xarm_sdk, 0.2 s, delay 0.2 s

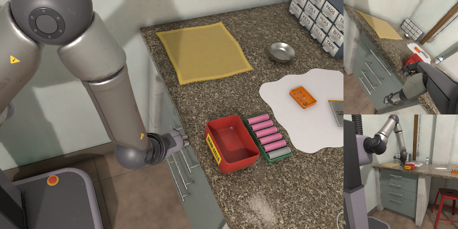R 429 -170 850, 2 22 -97, 97 24 7, 70, tips 13 -1 105, 18 80 106, 3 83 105, -10 82 102. Camera 269 -526 1524, 25 53 -81, 94 -34 7
arm.set_servo_cartesian([428.8, -169.8, 850.2, 175.8, -12.2, 104.6])
arm.set_gripper_position(739)
arm.move_thumb(12.7, -1.0, 105.0)
arm.move_index(17.6, 79.8, 105.7)
arm.move_middle(3.4, 83.4, 105.2)
arm.move_ring(-10.4, 82.1, 102.2)

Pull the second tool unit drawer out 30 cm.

arm.set_servo_cartesian([425.2, -113.9, 747.0, 165.0, -8.5, 103.5])
arm.set_gripper_position(617)
arm.move_thumb(12.9, 4.7, 104.6)
arm.move_index(17.6, 73.5, 105.3)
arm.move_middle(3.4, 75.4, 105.2)
arm.move_ring(-10.4, 73.2, 102.2)
